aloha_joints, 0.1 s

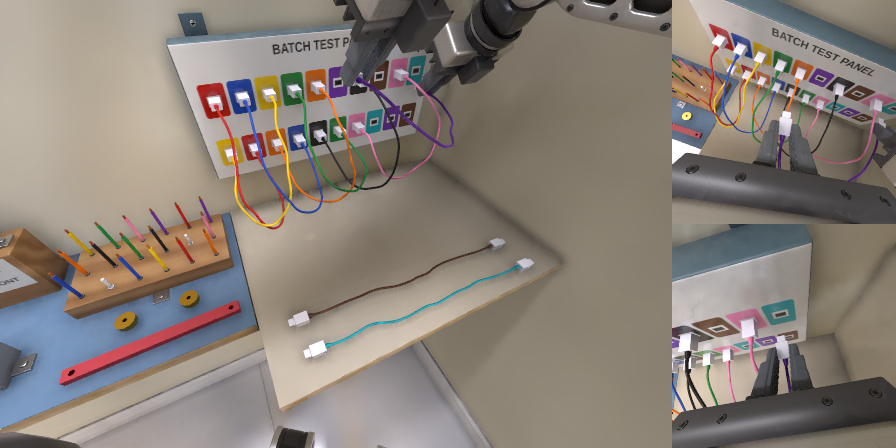R joints 109 26 -100 70 98 -53 13, 649 -76 232, 55 36 -75, 55 -84 0, 15. L joints 137 2 -111 83 -76 96 -69, 472 40 300, 45 41 -79, 68 -73 0, 15. Torso joints 371. Base. Head 9 46. Camera 120 12 396, 69 11 -71, 15 -99 0
[2.389, 0.040, -1.940, 1.447, -1.325, 1.684, -1.202, 0.13, 1.902, 0.453, -1.748, 1.224, 1.717, -0.932, 0.219, 0.13, 0.371, 0.000, 0.000, 0.000, 0.153, 0.796]

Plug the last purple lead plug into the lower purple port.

[2.359, 0.050, -1.954, 1.419, -1.370, 1.637, -1.275, 0.00, 1.868, 0.444, -1.795, 1.281, 1.655, -0.857, 0.302, 0.00, 0.371, 0.000, 0.000, 0.000, 0.151, 0.793]
